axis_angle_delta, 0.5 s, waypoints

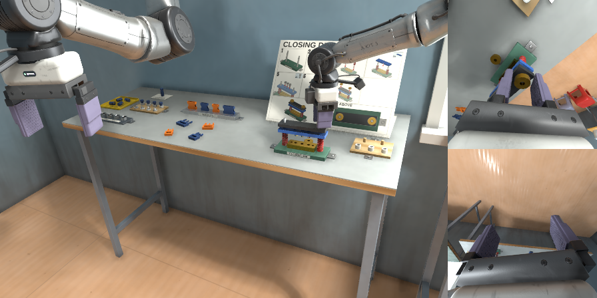R 547 -257 1118, 0 0 -100, 0 -100 0, 94. L 67 182 912, 0 0 -100, 99 14 0, 36. Base. Camera 968 80 1304, -87 -18 -47, -16 98 -8

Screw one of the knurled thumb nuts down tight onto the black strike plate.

right position: 0.0 0.0 0.0
left position: 0.1 -0.1 0.0; rotation: 0.00 0.00 1.00 28.5
base: 0.0 0.0 0.0
